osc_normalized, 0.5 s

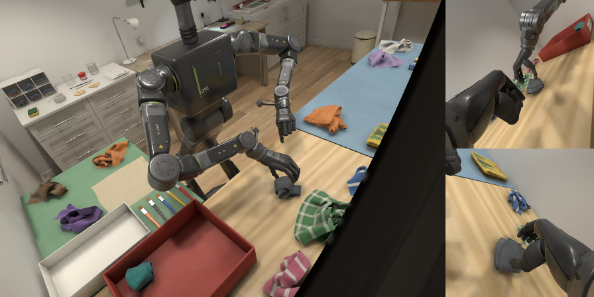R 423 -6 867, 17 10 -98, 84 50 20, 52, tips 15 14 124, 21 80 125, 4 80 125, -12 81 122, -28 83 110. L 313 125 903, 37 -42 -83, -56 61 -56, 0, tips 21 -44 80, 17 -48 125, 6 -44 74, -10 -40 66, -22 -38 60. Base. Camera 843 -561 1619, -63 44 -64, 68 72 -17

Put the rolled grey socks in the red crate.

[-0.075, -0.048, -0.006, 0.102, -0.176, 0.000, -0.33, -0.001, -0.029, 0.000, 0.000, 0.026, 0.000, 0.000, 0.026, 0.000, 0.000, 0.023, 0.000, 0.003, 0.026, 0.000, -0.002, -0.001, 0.001, 0.000, 0.000, 0.000, 1.00, 0.000, 0.000, 0.000, 0.000, 0.000, 0.000, 0.000, 0.000, 0.000, 0.000, 0.000, 0.000, 0.000, 0.000, 0.000, 0.000, 0.000, 0.000]
